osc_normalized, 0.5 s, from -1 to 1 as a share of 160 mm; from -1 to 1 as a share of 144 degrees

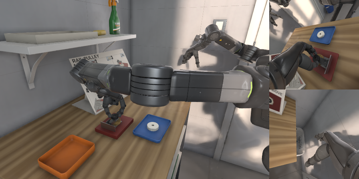R 566 -85 184, 0 0 -100, 100 0 0, 96, tips 15 -12 123, 21 106 124, 4 106 125, -13 107 122, -28 104 102. L 434 521 66, -1 0 -100, 16 99 0, 23, tips 14 -29 124, 24 -67 125, 6 -66 125, -9 -40 59, -21 -41 53. Base. Camera -93 742 419, 79 -48 -39, -52 -86 0

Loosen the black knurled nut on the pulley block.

[0.000, 0.000, 0.000, 0.000, 0.000, 0.000, -1.00, 0.000, 0.000, 0.000, 0.000, 0.000, 0.000, 0.000, 0.000, 0.000, 0.000, 0.000, 0.000, 0.000, 0.000, 0.000, 0.000, -0.001, -0.002, 0.001, -0.003, 0.390, 0.82, 0.000, 0.000, 0.000, 0.000, 0.000, 0.000, 0.000, 0.000, 0.000, -0.005, -0.011, -0.018, -0.001, -0.005, -0.014, 0.000, 0.000, 0.000]
